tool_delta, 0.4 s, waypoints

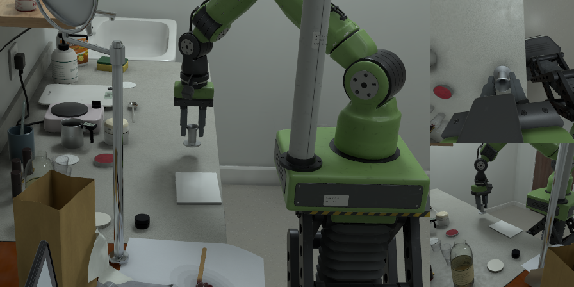R -23 702 1649, 0 100 -1, 100 0 4, 32. Camera 774, 2 41 91, 100 -5 0

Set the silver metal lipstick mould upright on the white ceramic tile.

R365509501500500500468
